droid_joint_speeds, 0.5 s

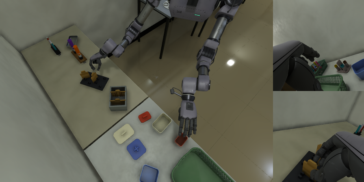R joints 15 28 92 -9 -80 88, 548 -547 155, 40 -1 -92, 14 -99 7, 18, tips 15 30 124, 22 63 125, 5 63 126, -11 40 66, -27 38 59. L joints 50 -7 62 156 43 -163, 816 116 269, 55 11 -83, -82 -12 -56, 96, tips 15 12 123, 26 -105 124, 5 -106 125, -16 -106 122, -40 -102 103. Torso joints 439. Base. Camera 1065 -32 996, -45 -17 -88, -32 95 -1

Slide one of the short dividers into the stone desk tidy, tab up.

[-0.12, 0.03, -0.02, -0.21, 0.03, 0.57, 0.81, 0.000, 0.000, 0.000, 0.000, 0.000, 0.000, 0.000, 0.000, 0.000, 0.000, 0.000, 0.000, 0.000, 0.000, 0.000, 0.00, 0.00, 0.00, 0.00, 0.00, 0.00, 0.00, 0.000, 0.000, 0.000, 0.000, 0.000, 0.000, 0.000, 0.000, 0.000, 0.000, 0.000, 0.000, 0.000, 0.000, 0.000, 0.000, 0.000, 0.000, 0.000]
